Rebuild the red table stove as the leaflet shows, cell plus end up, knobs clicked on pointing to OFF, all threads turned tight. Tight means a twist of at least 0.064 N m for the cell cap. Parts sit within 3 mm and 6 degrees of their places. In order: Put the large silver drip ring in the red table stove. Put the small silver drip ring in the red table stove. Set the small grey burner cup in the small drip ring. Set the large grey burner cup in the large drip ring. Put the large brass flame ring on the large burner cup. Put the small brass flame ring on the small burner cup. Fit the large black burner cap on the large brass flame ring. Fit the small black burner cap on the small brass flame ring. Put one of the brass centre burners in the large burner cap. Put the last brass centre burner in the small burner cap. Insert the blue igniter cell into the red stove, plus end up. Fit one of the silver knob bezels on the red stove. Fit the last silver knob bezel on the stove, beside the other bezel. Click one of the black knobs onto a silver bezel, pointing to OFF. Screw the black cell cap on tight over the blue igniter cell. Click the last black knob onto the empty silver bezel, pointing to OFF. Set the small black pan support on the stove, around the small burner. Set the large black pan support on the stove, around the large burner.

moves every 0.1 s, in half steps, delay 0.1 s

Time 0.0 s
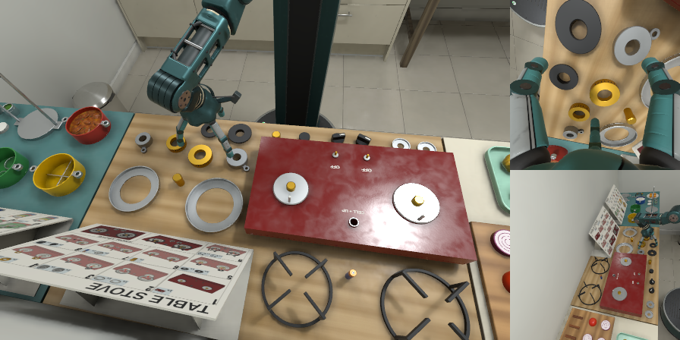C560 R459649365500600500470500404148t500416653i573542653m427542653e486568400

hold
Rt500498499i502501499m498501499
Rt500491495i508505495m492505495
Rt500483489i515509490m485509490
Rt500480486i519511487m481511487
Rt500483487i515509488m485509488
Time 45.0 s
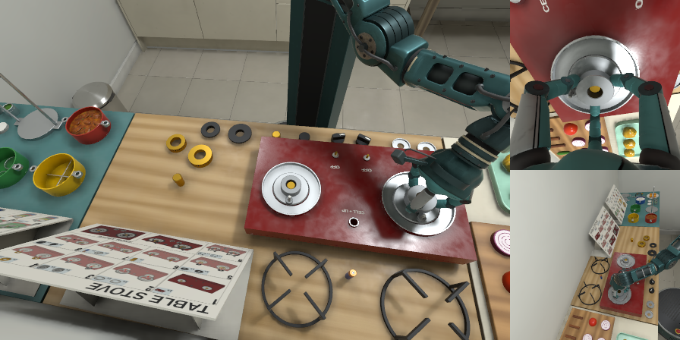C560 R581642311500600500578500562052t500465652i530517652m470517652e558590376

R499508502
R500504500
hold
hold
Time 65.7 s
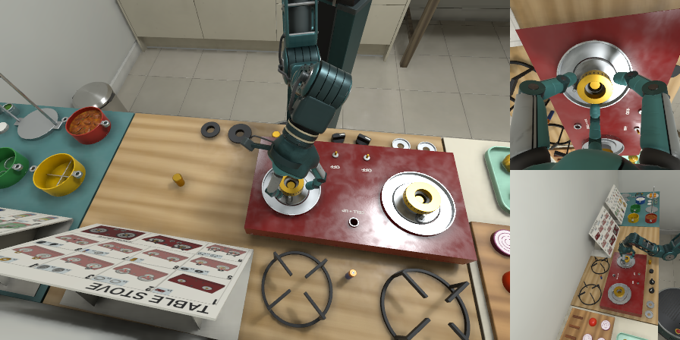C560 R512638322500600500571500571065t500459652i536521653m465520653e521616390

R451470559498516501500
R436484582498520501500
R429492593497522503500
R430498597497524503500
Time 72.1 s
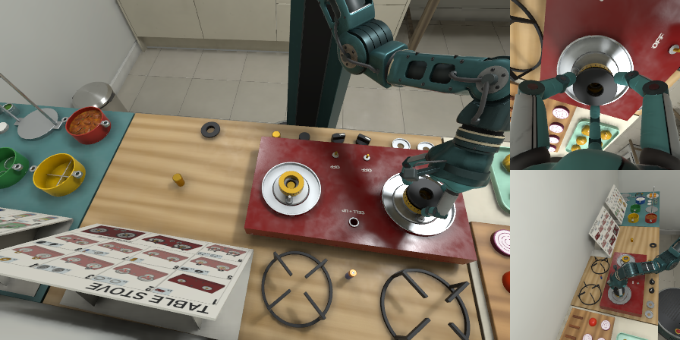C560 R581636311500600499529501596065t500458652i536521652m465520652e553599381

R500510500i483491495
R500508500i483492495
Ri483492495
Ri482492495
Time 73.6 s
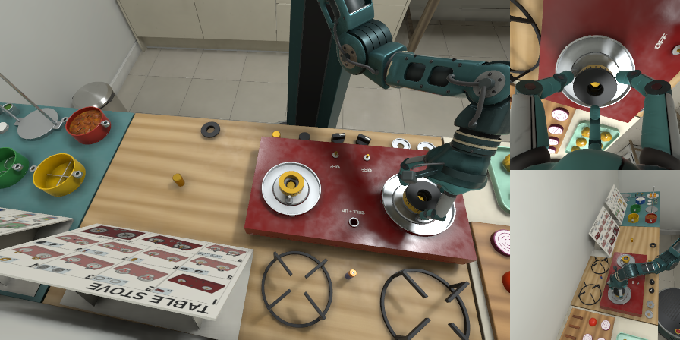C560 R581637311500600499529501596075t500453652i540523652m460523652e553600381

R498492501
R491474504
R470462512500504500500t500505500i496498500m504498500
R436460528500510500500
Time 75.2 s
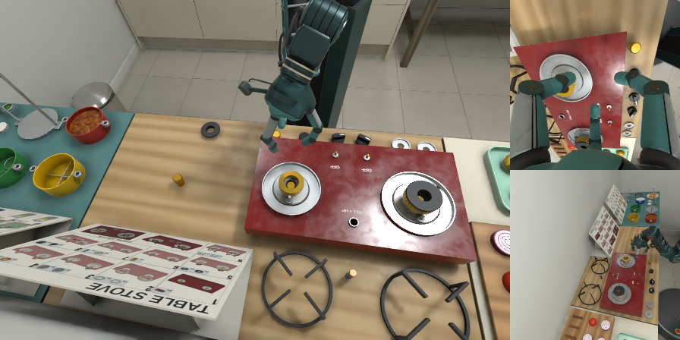C560 R507626346497600491574509566068t500458652i537521652m463521652e521622402

R383498565498542506500
R385506570501544502500
R389518571502546499500
R393532574505548497500
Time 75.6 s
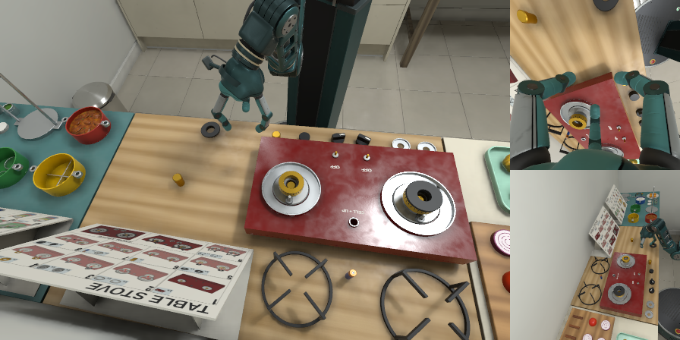C560 R479628362493599492593510536068t500458652i537521652m463521652e511625410

R399550572508548494500
R405566567509546490500
R420580557507540489500
R438590543504530493500
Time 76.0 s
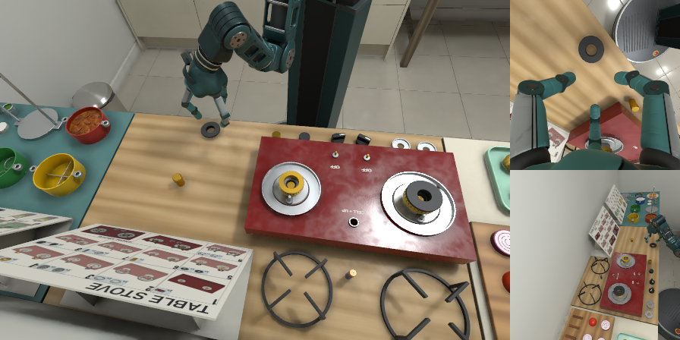C560 R461639375498600498600502507068t500458652i537521652m463521652e507627417

R461584529502520499500
R482564514
R495538505
R500518500
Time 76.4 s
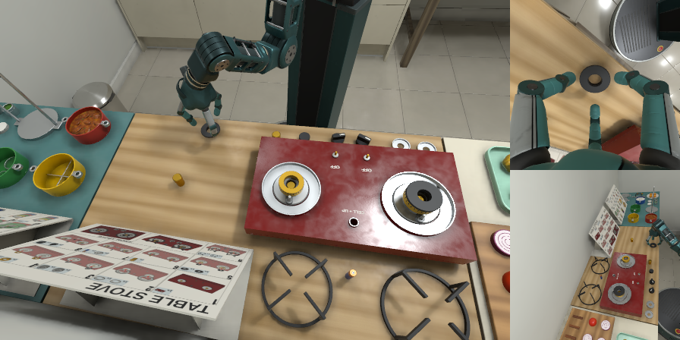C560 R455654381500600500600500495068t500458652i537521652m463521652e508628424

hold
hold
hold
R500512500
R500524500t500502500i498499500m502499500
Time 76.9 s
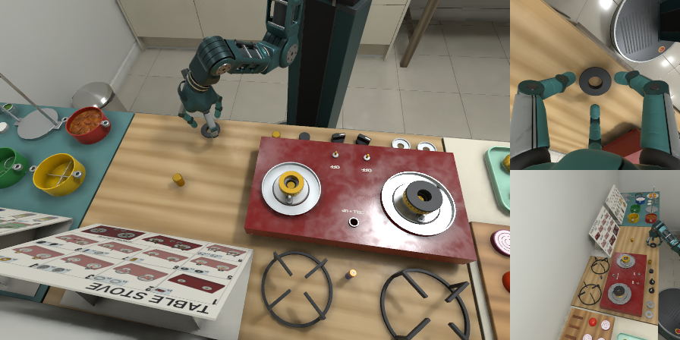C560 R454655381500600500600500495068t500458652i537521652m463521652e509628425

R499526502t500508500i493496500m507496500
R498522499t500501500i498499500m501499500
R500514500t500505499i493496499m507496499
R500504500t500503500i500500501m502499500
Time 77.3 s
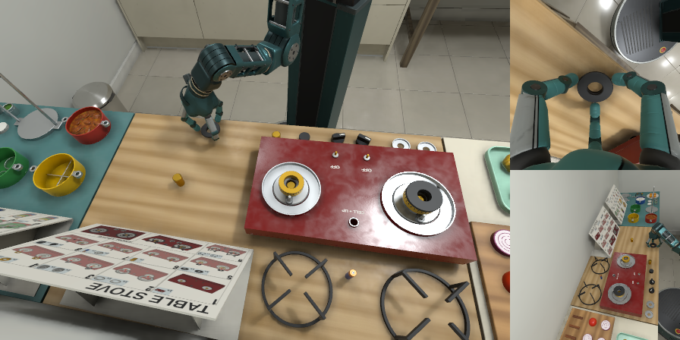C560 R454660381500600500600500495059t500463652i533519652m467519652e510629427

Ri501500500m504498500
Rt500500501i498499500m501499500
Rt500504499i490494497m508496498
Rt500510497i485491495m514492495
Rt500513496i483490494m517490494
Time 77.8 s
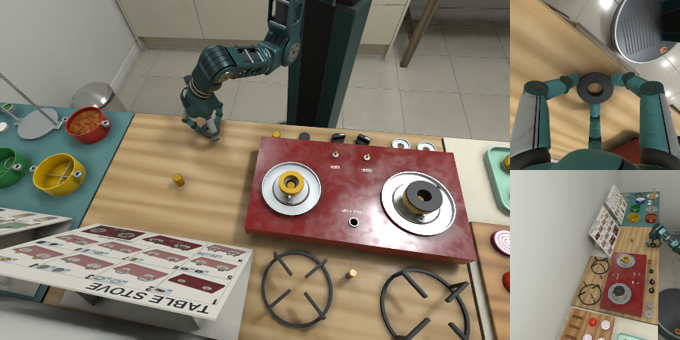C560 R454661381500600500600500495055t500464652i531518652m469518652e511629427

Ri485491495
R500496500
R501478498m515491495
R504456495500498500500
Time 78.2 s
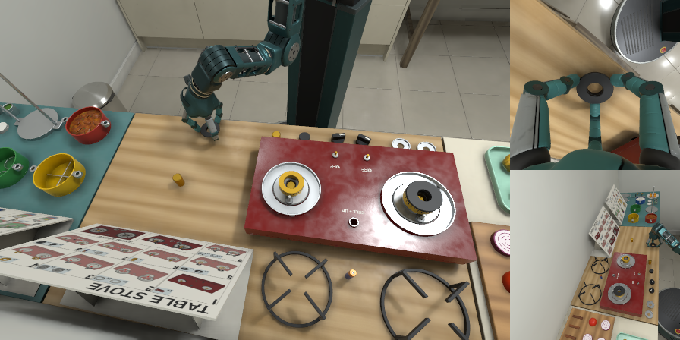C560 R454659381500600500600500495054t500464652i531518652m470517652e510629426

R514430481500492500500
R527412468500484500500
R543410450499476504500
R556418432496468505500
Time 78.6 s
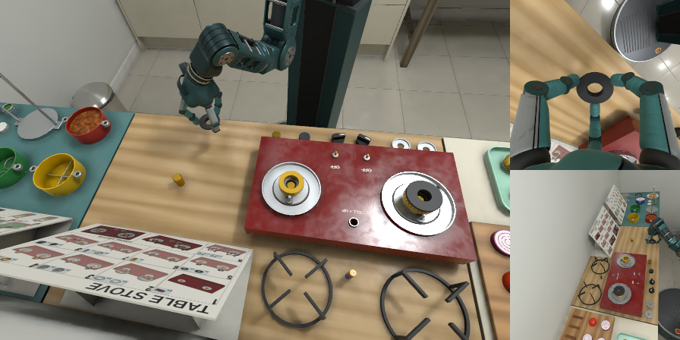C560 R458644376499600500600501503054t500465652i531518652m470517652e507628421

R567432421496462505500
R575448417497460503500
R580466414498460501500
R584480413501462498500
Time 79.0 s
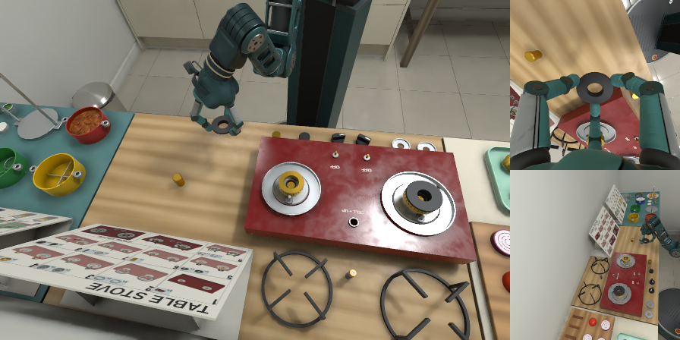C560 R473631359495600496595506531054t500465652i531518652m470517652e507624409

R586492412503464497500
R588500412504466495500
R590504415502468494500i485491495m514490495
R590504415501470496500i485491495m514490495
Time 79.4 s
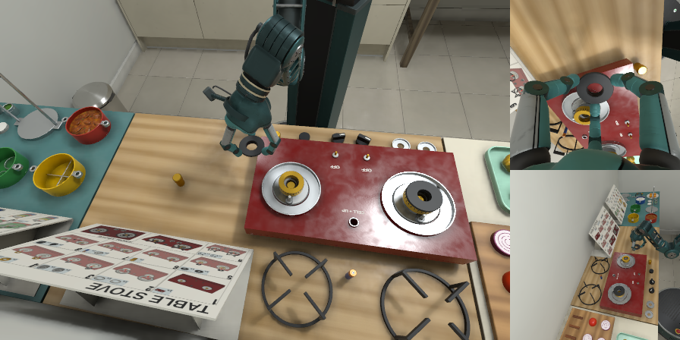C560 R492630340498600498583503555054t500465652i531518652m470517652e513620398

R584504421503474497500i485491495m514490495
R575508431503478497500i485491495m514490495
R552516454501486498500i485491495m514490495
R528522474498494499500i485491495m514490495
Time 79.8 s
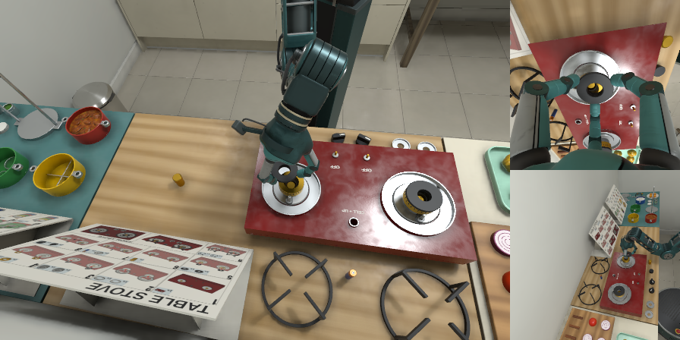C560 R510631324499600501572500569054t500465652i531518652m470517652e520615388

R509518490498498499500i485491495m514490495
Ri485491495m514490495
R500500500i485491495m514489495
Ri485491495m514489495
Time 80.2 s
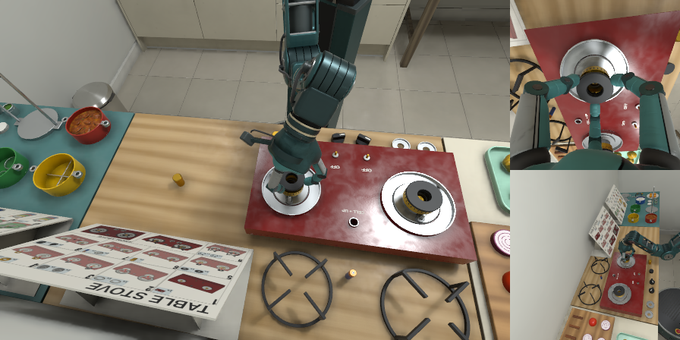C560 R512634322500600500571500571054t500465652i531518652m470517652e521615388

Rt500513496i485491495m514489495
R500502500498500499500i485491495m514489495
R499504502i485491495m514489495
R499506502i485490495m514489495
R498508499i485490495m514489495
